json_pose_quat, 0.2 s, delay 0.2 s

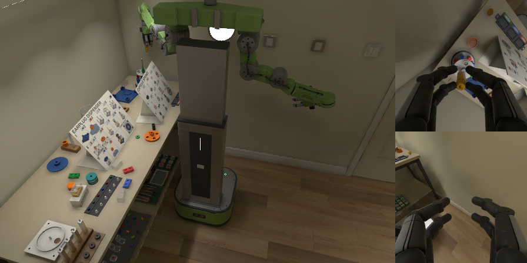R 264 -547 160, 67 51 -54, 60 -80 0, 40, tips 18 -28 147, 18 28 146, -18 28 146, -18 -28 147. L 518 592 332, -1 0 -100, -78 -63 0, 14, tips 18 15 146, 18 -15 147, -18 -16 146, -18 16 147. Base. Camera -1335 -310 1150, 74 21 -64, 26 -97 -1
{"right": {"position": [0.264, -0.547, 0.160], "rotation": [0.153, -0.831, -0.279, -0.456], "gripper": 0.040, "thumb": [0.018, -0.028, 0.147], "index": [0.018, 0.028, 0.146], "middle": [-0.018, 0.028, 0.146], "ring": [-0.018, -0.028, 0.147]}, "left": {"position": [0.518, 0.592, 0.332], "rotation": [0.001, 0.903, -0.430, -0.004], "gripper": 0.014, "thumb": [0.018, 0.015, 0.146], "index": [0.018, -0.015, 0.147], "middle": [-0.018, -0.016, 0.146], "ring": [-0.018, 0.016, 0.147]}, "base": [0.000, 0.000, 0.000]}

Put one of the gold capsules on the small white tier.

{"right": {"position": [0.264, -0.546, 0.160], "index": [0.018, 0.029, 0.146], "ring": [-0.018, -0.028, 0.146]}, "left": {"position": [0.497, 0.589, 0.238], "rotation": [0.003, 0.910, -0.415, 0.000], "gripper": 0.015, "thumb": [0.018, 0.015, 0.147], "middle": [-0.018, -0.009, 0.144], "ring": [-0.018, 0.009, 0.144]}}
